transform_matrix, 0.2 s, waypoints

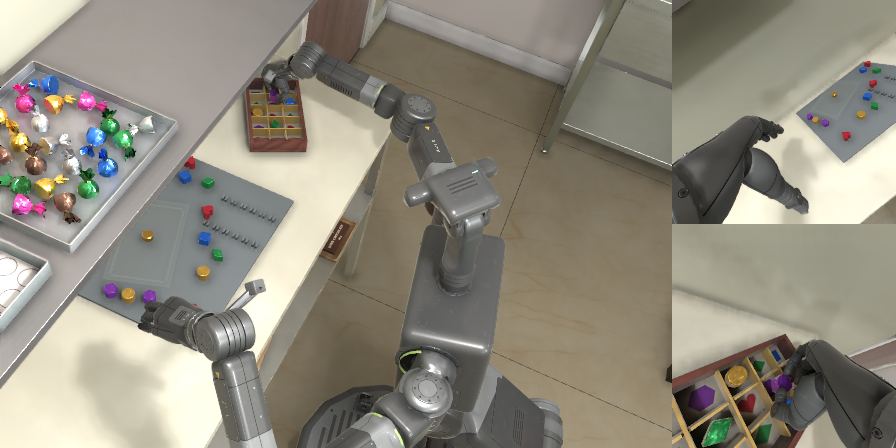R 575 -652 51, 0 0 -100, 77 -63 0, 11, tips 17 28 106, 17 65 108, 6 44 67, -10 42 59, -22 40 54. L 495 238 267, 6 -17 -98, -94 33 -11, 96, tips 15 12 123, 21 -106 124, 4 -106 125, -13 -107 122, -28 -104 102. Base. Camera 217 907 1495, 5 -63 -77, -96 -24 13
right matrix: 0.634 0.773 -0.002 0.575 0.773 -0.634 0.001 -0.652 0.000 -0.002 -1.000 0.051; gripper: 0.011; thumb: 0.017 0.028 0.106; index: 0.017 0.065 0.108; middle: 0.006 0.044 0.067; ring: -0.010 0.042 0.059; little: -0.022 0.040 0.054
left matrix: -0.344 -0.937 0.058 0.495 -0.928 0.330 -0.173 0.238 0.143 -0.114 -0.983 0.267; gripper: 0.096; thumb: 0.015 0.012 0.123; index: 0.021 -0.106 0.124; middle: 0.004 -0.106 0.125; ring: -0.013 -0.107 0.122; little: -0.028 -0.104 0.102
base: 0.000 0.000 0.000

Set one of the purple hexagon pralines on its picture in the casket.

right matrix: 0.635 0.772 -0.001 0.576 0.772 -0.635 0.001 -0.653 0.000 -0.001 -1.000 0.038; gripper: 0.008; thumb: 0.017 0.029 0.105; index: 0.018 0.062 0.107; middle: 0.006 0.045 0.067; ring: -0.011 0.042 0.059; little: -0.021 0.040 0.053
left matrix: -0.344 -0.937 0.058 0.495 -0.928 0.330 -0.174 0.238 0.144 -0.114 -0.983 0.267
